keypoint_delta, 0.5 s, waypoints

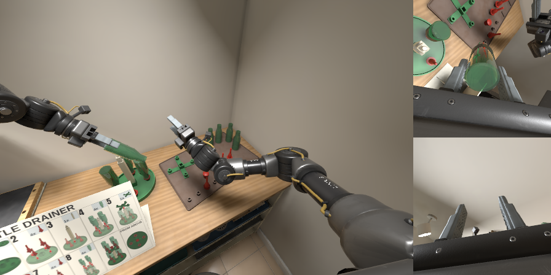R -142 334 482, -68 -25 69, -4 95 31, 56. L -346 362 379, 66 74 13, 72 -57 -39, 49. Base. Head -9 40. Camera 713, 0 65 76, 100 0 0

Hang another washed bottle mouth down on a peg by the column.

R500500500 L547530496380593484368527468 B500500500
